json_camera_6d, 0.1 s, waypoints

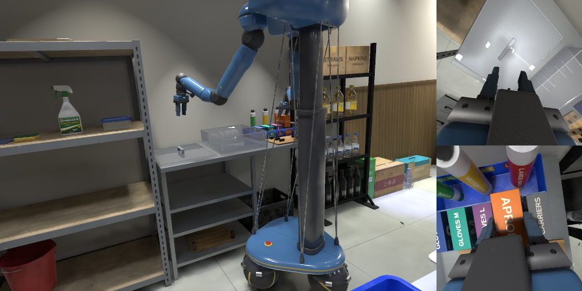R 528 -248 2145, -13 75 64, 91 -16 38, 56. L -246 -210 1726, -6 94 32, 62 -22 75, 42. Base. Camera 1234, -7 -97 -22
{"right": {"position": [0.528, -0.248, 2.145], "rotation": [-0.384, -0.638, 0.667, 0.913, -0.158, 0.375], "gripper": 0.056}, "left": {"position": [-0.246, -0.210, 1.726], "rotation": [-0.784, -0.244, 0.571, 0.618, -0.219, 0.755], "gripper": 0.042}, "base": [0.000, 0.000, 0.000]}

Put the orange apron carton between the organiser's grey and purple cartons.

{"right": {"position": [0.530, -0.225, 2.150], "rotation": [-0.398, -0.636, 0.661, 0.906, -0.163, 0.389], "gripper": 0.053}, "left": {"position": [-0.246, -0.210, 1.725], "rotation": [-0.784, -0.245, 0.570, 0.618, -0.221, 0.755], "gripper": 0.042}, "base": [0.000, 0.000, 0.000]}
